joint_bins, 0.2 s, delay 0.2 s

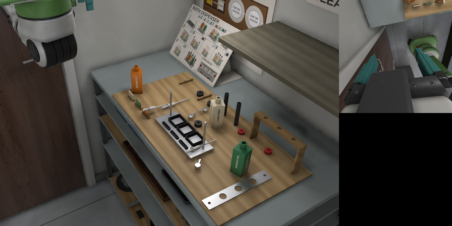R joints -104 102 82 79 -100 -100 23, 585 464 433, 0 0 -100, 0 -100 0, 94. Torso joints 569. Base. Camera 157 -925 950, 41 68 -61, 86 -51 0

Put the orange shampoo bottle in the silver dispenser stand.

128 128 128 127 128 128 128 255 128 128 128 128
